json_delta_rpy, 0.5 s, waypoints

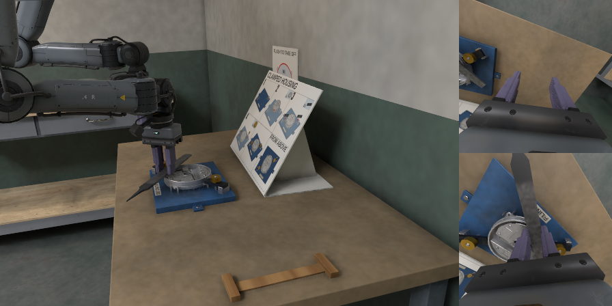R 274 -63 62, 0 1 -100, -86 51 0, 24. L 213 188 141, 0 0 -100, -22 98 0, 60. Base. Camera 300 -1014 431, 15 93 -34, 98 -17 -5

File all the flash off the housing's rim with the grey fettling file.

{"right": {"position": {"x": 13.1, "y": 29.8, "z": -9.2}, "grip": 0.01}, "left": {"position": {"x": 0.6, "y": -0.3, "z": 0.3}, "rotation": {"roll": 0.0, "pitch": -0.1, "yaw": 0.0}}}
